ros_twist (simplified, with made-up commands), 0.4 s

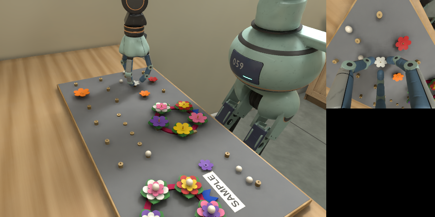R 445 -122 48, 0 0 -100, -28 96 0, 33, tips 0 -24 147, 21 12 147, -22 13 147. Base. Camera 752 558 437, -44 -70 -56, -86 50 5

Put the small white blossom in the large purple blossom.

twist: {linear: {x: -0.002, y: 0.001, z: -0.009}, angular: {x: -0.01, y: -0.01, z: 0.02}}
gripper: {position: 0.017}
thumb: {thumb_x: 0.000, thumb_y: 0.015, thumb_z: 0.000}
index: {index_x: -0.014, index_y: -0.008, index_z: 0.000}
middle: {middle_x: 0.012, middle_y: -0.005, middle_z: 0.000}
cmd_vel: {linear: {x: 0.000, y: 0.000}, angular: {z: 0.000}}
